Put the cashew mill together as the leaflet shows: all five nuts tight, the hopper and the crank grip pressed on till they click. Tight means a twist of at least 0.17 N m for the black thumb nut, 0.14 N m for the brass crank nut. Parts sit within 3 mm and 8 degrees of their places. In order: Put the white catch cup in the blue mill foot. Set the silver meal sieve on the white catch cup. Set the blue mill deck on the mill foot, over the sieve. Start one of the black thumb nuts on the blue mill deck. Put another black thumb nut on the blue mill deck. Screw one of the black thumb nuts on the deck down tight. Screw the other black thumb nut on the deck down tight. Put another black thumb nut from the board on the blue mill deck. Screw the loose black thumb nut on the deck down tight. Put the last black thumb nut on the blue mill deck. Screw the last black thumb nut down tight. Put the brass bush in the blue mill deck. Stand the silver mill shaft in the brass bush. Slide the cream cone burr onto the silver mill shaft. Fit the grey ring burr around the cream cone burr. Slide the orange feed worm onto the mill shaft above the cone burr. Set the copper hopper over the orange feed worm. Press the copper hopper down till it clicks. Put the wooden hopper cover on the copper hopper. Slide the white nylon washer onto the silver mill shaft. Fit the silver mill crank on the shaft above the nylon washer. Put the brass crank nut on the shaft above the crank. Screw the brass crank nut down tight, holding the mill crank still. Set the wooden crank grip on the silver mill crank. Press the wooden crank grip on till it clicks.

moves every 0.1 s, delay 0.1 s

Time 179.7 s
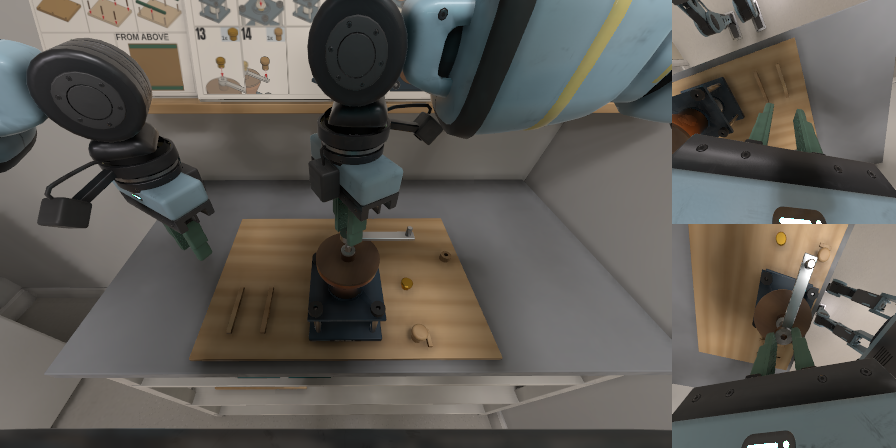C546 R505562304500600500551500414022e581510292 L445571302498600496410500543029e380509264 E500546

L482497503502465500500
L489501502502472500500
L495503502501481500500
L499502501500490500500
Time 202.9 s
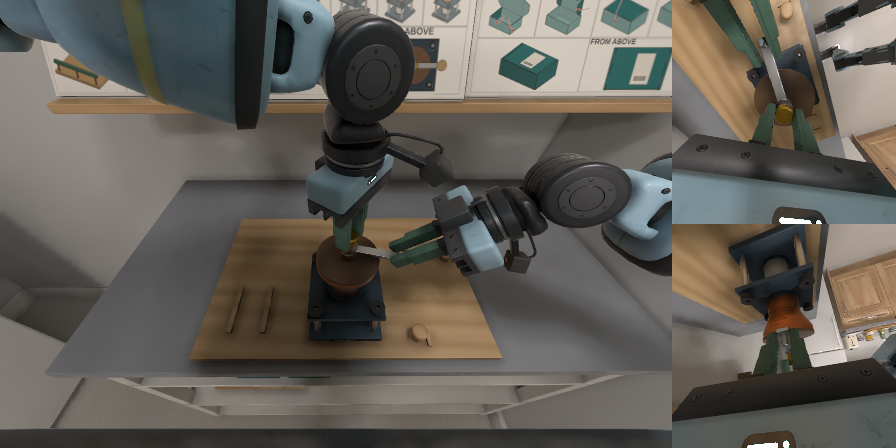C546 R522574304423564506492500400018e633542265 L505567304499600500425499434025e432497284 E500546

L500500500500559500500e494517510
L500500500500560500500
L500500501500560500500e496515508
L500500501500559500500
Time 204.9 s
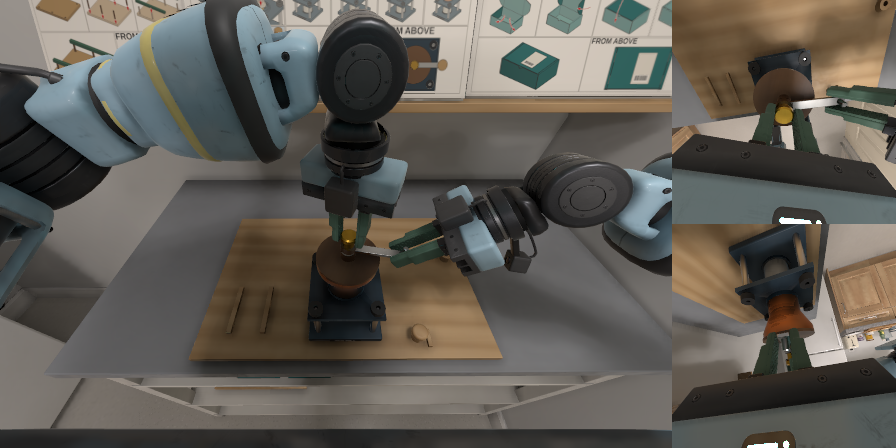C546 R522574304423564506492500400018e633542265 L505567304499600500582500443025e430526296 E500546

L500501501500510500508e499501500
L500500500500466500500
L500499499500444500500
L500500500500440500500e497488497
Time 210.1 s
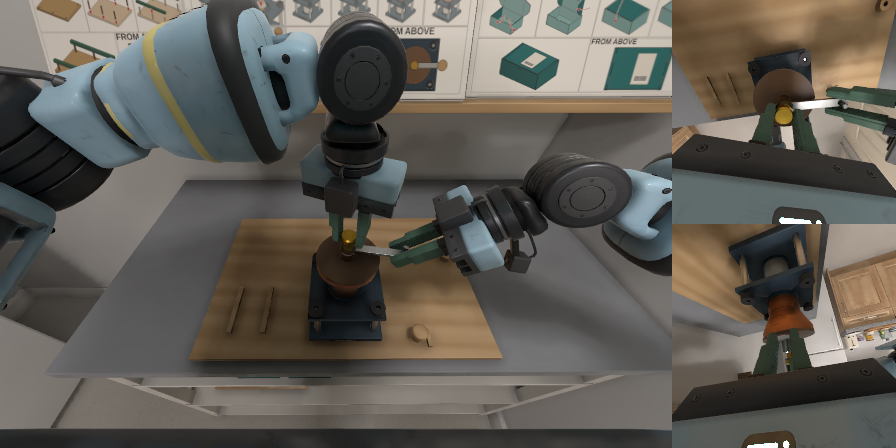C546 R522574304423564506492500400018e633542265 L505568304499600500582500442025e430527296 E500546

L500500500500509500508e498491498
L500500500500465500500e497478495
L500499500500445500500
L501500499500441500500e499486496
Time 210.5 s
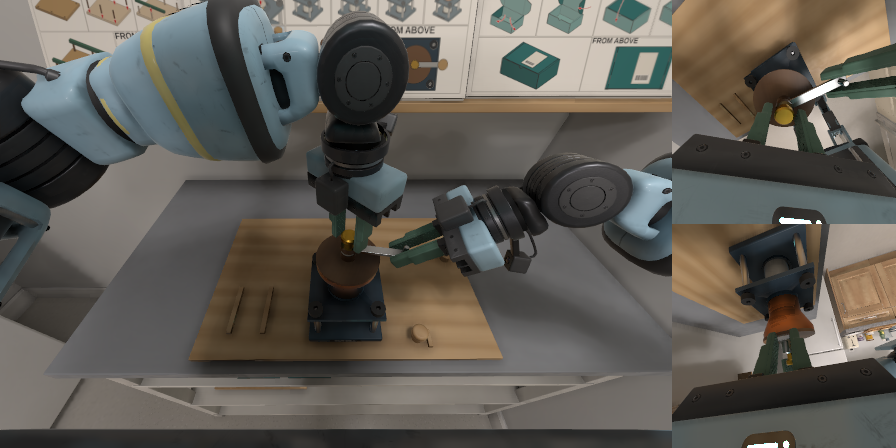C546 R522573303423564506492500400018e633542265 L505567304499600499585500447033e429521295 E500546

L500500500500440500500
L500499500500441500500e499488497
L500501500500444500500
L500500500500447500500
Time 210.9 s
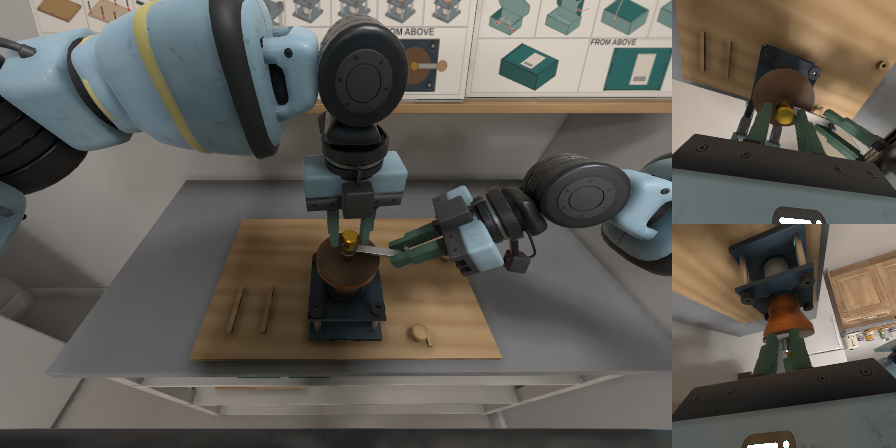C546 R522574304423564506492500400018e633542265 L505568304499600500595501533033e429517294 E500546

L500500500500446500500
L500499500500443500500
L500500500500441500500e500487495
L500500500500441500500
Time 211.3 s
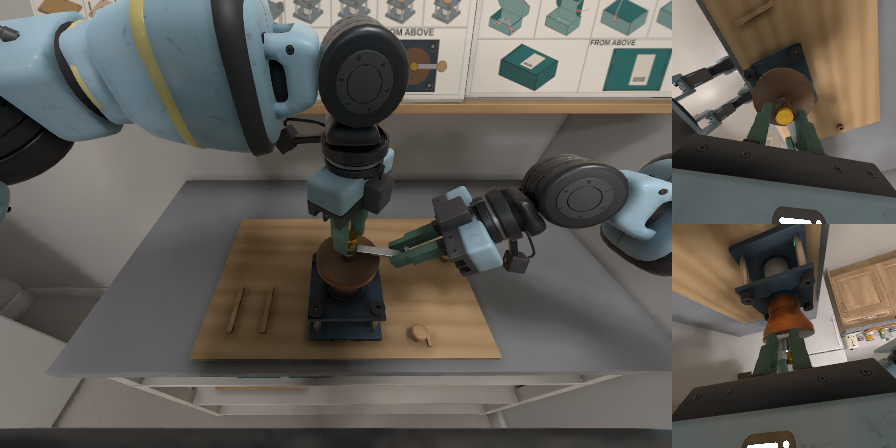C546 R522574304423564506492500400018e633542265 L505568304500600500539500592033e429513292 E500546

L500500500500441500500e500486494
L500500500499440500500
L501499500500440500500e501485493
L501499500500441500500e504481491
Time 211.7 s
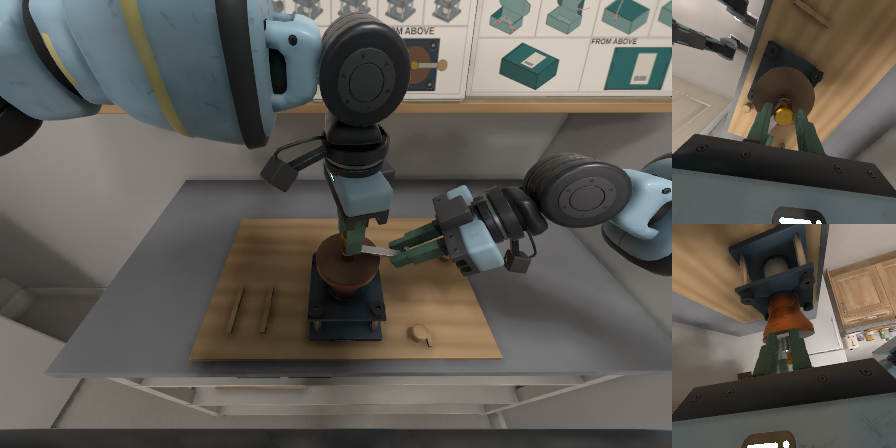C546 R522574304423564506492500400018e633542265 L505568304499600500463500593033e429508290 E500546

L500500500500441500500
L500500500500441499500e503484491
L500500500500441499500
L500500500500440500500e505483490
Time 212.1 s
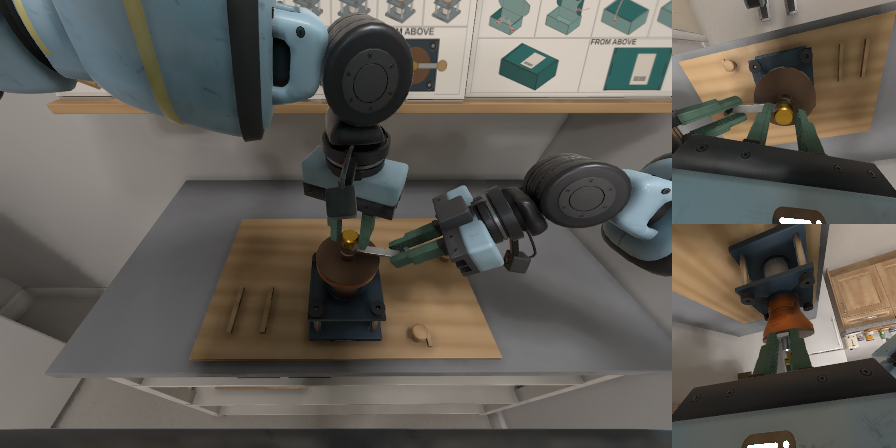C546 R522574303423564506492500400018e633542265 L505567304500600500402500518033e431499285 E500546

L500500500500440500500
L500500500500441500500e507481487
L500500500499441499500
L500499500500442499487e509482486
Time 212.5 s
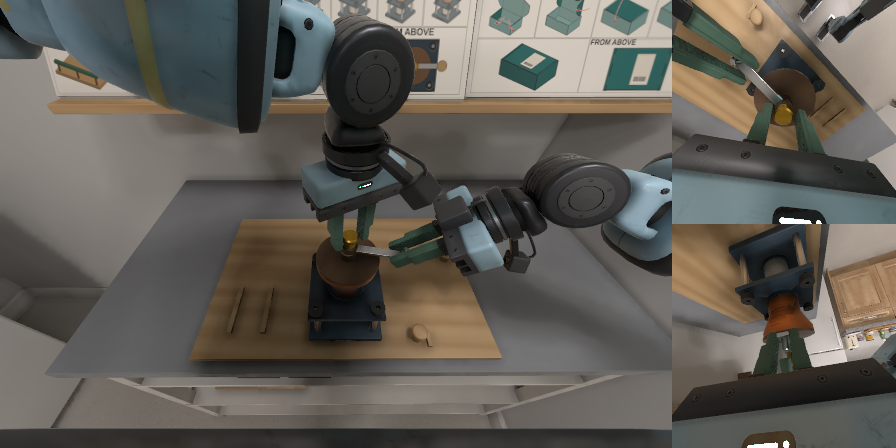C546 R522574304423564506492500400018e633542265 L505568304499600500424499435033e435492281 E500546

L500500500500475500500e501499499
L500500500500522500500
L499500501500549500500
L499500500500556500500
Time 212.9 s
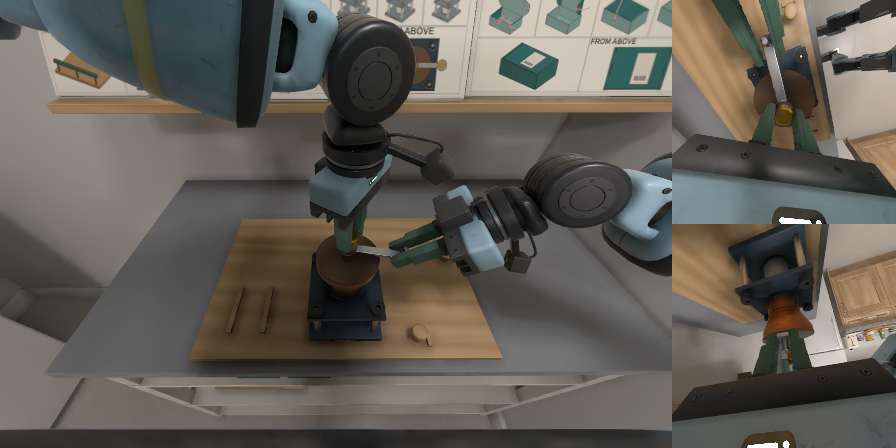C546 R522574303423564506492500400018e633542265 L505567304500600500432499427025e433495283 E500546

L500500500500557500500e494517511
L500500500501556500500
L500500500501557500500e496514508
L500500500500556500500
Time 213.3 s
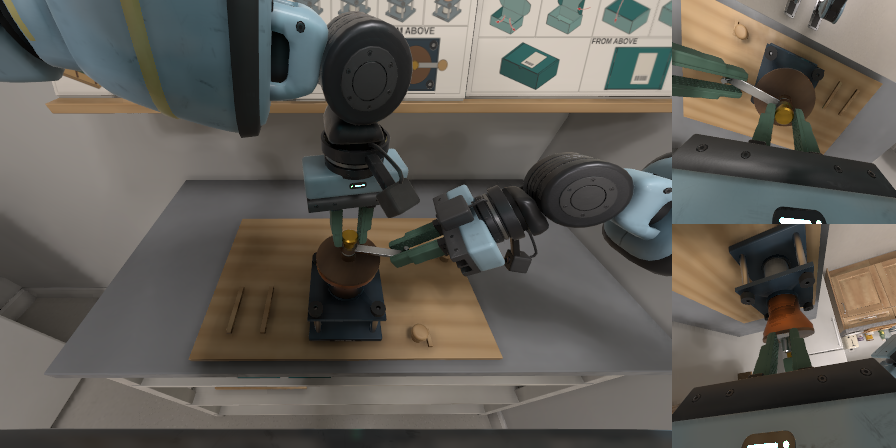C546 R522574303423564506492500400018e633542265 L505567304500600500400500503025e430502287 E500546

L500500500500556500500
L500500501500556500500e498514507
L500500500501556500500
L500500500501556500500
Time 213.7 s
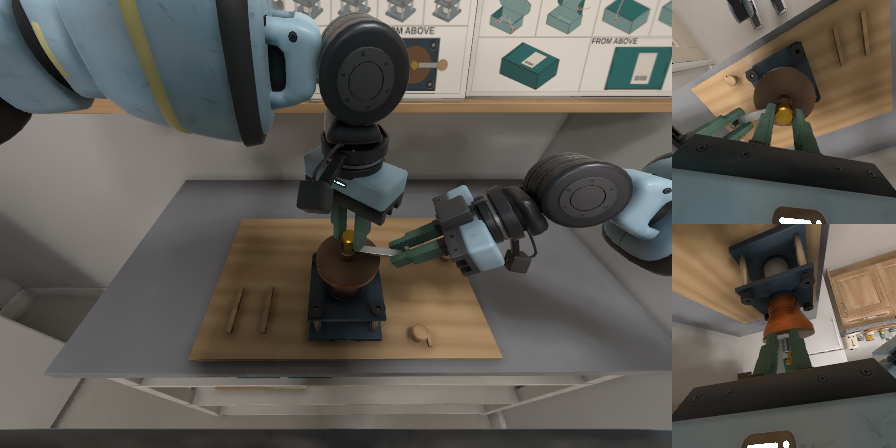C546 R522574304423564506492500400018e633542265 L505568304500600499436501577025e429509291 E500546

L500500500501556501500e500512505
L500500501501556501500
L500500500501557500500e501510504
L500500501500557500500
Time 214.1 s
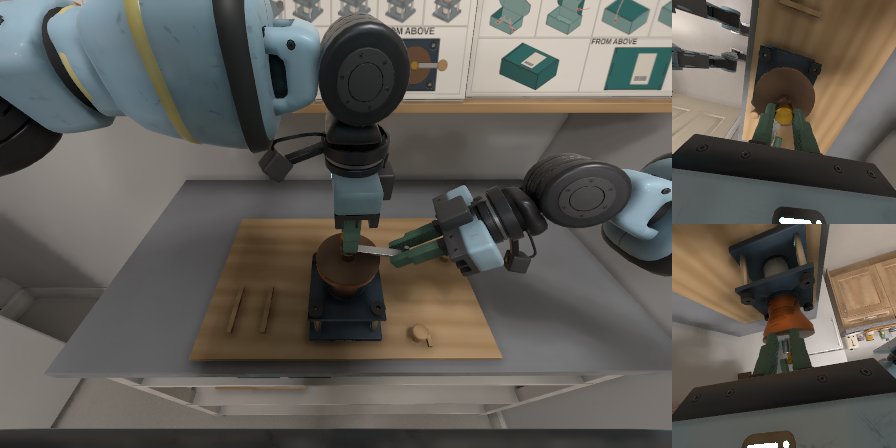C546 R522574304423564506492500400018e633542265 L505568304499600499515501599025e429515293 E500546

L500500501500555500500e500506502
L500500500501553500500
L500500500501553499500e499506502
L500500500500555499500
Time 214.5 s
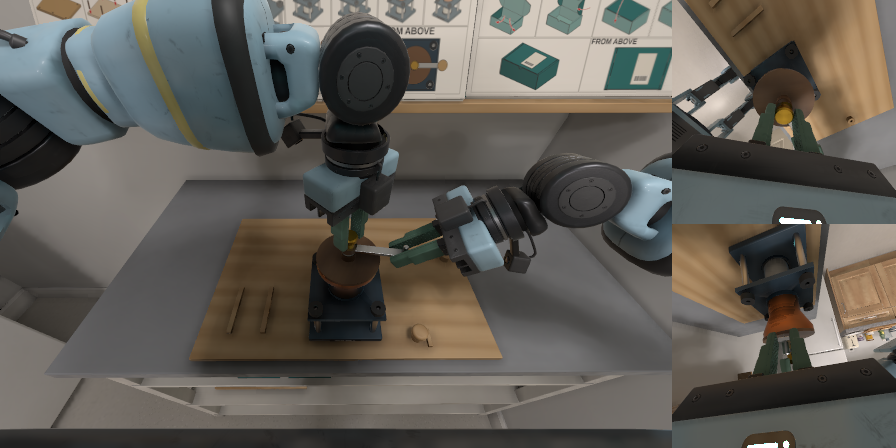C546 R522574304423564506492500400018e633542265 L505568304499600500583501556025e429518294 E500546

L500500500500556499500e500510503
L501500500501556500500
L501500500501556500500e502510503
L500500500500556500500
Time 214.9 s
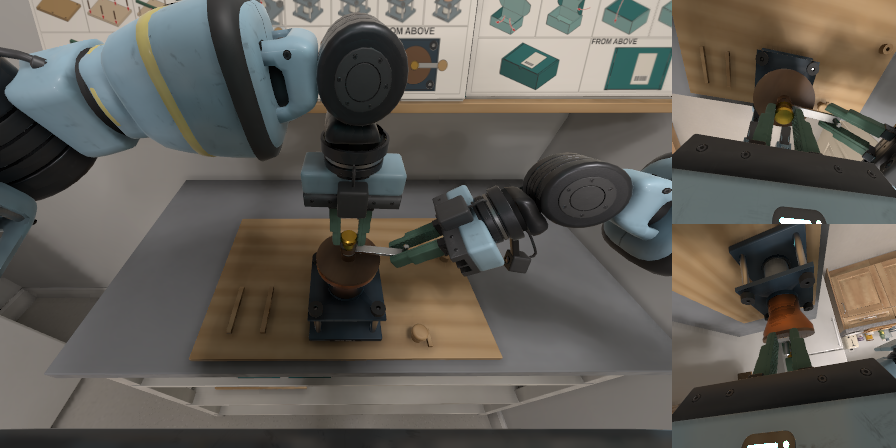C546 R522574304423564506492500400018e633542265 L505568304499600500597501476025e429522295 E500546

L500500500500544499500e498505501
L500500500500521499500
L500500500500505500500
hold
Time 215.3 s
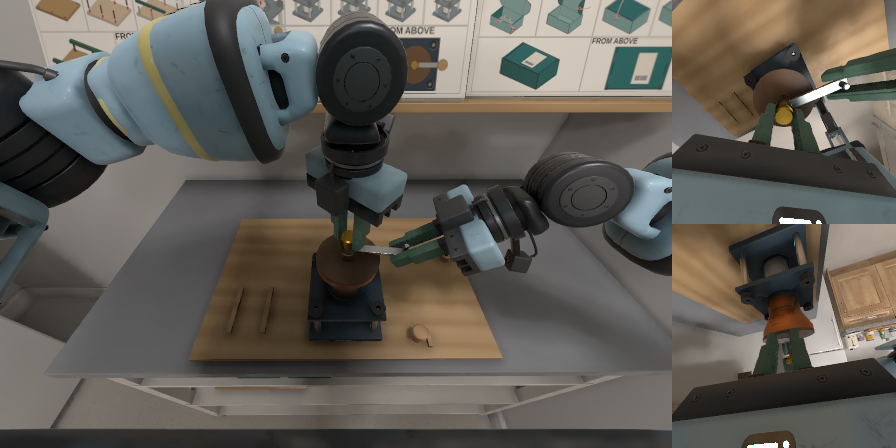C546 R522574304423564506492500400018e633542265 L505567304500600500573500432025e429524295 E500546

hold
L500500500500477500510
L500500500500454500508
L500500500500445500500e500492498
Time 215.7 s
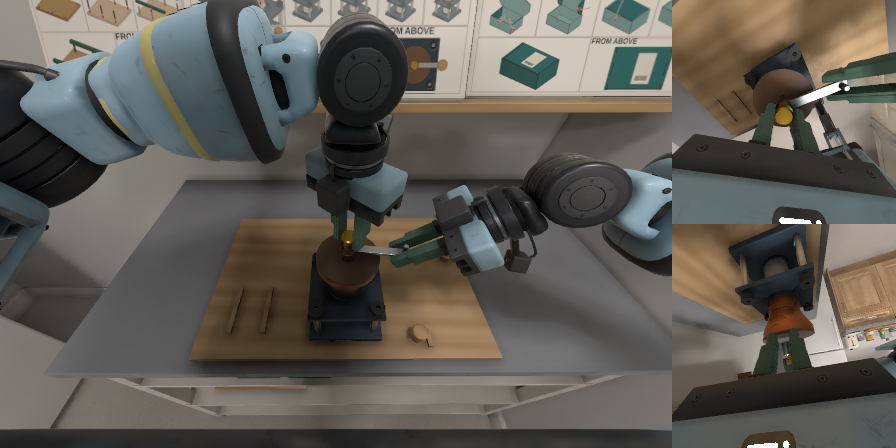C546 R522574303423564506492500400018e633542265 L505567304500600500582500442029e429523295 E500546

L500500500500445500500
L500500500500445500500e500489497
L500500500500445500500
L500500500500444500500e499488497
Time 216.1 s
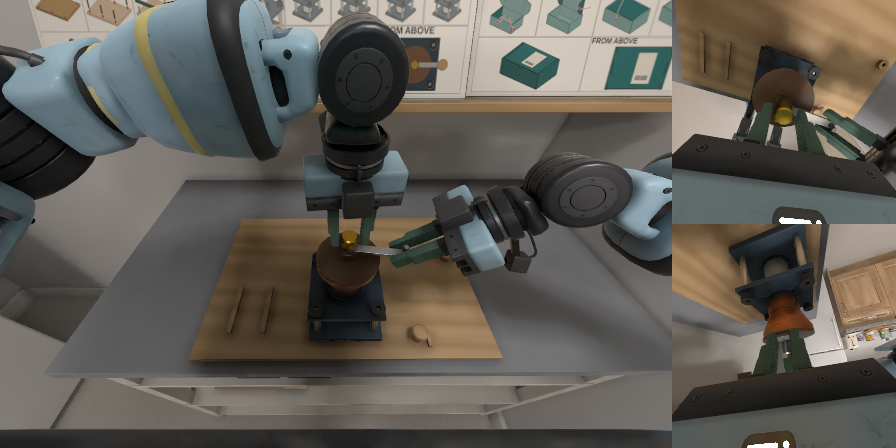C546 R522574303423564506492500400018e633542265 L505568304499600500598501521033e429520294 E500546

L500500500499444500500
L500500500500445500500e500486495
L500501500500445500500
L500499500500445500500e501487495
